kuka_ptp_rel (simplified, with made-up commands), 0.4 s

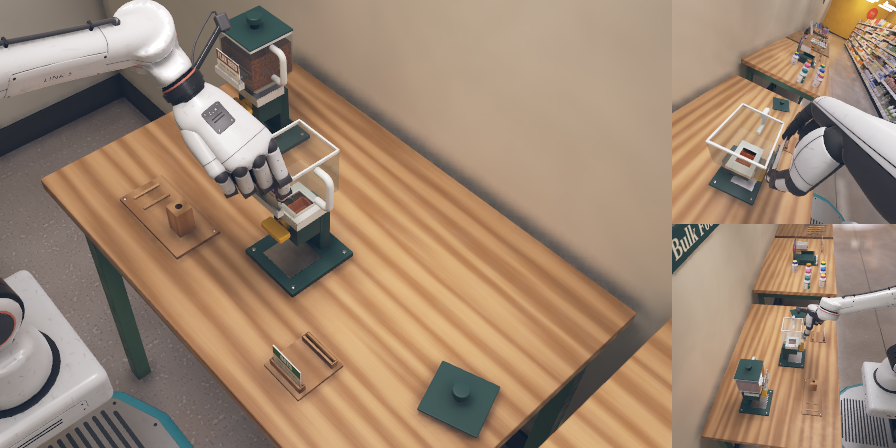R joints -5 -12 117 -65 81 89, 523 -99 252, 26 0 -97, 4 -100 1, 43, tips 21 22 176, 21 109 178, 9 62 97, -14 58 86, -31 57 78. Torso joints 382. Base. Camera 14 -848 1169, 44 49 -75, 76 -65 1

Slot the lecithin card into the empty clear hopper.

PTP_REL {A1 0.06, A2 0.29, A3 0.97, A4 0.10, A5 -1.22, A6 1.30}
GRIP(27.4)
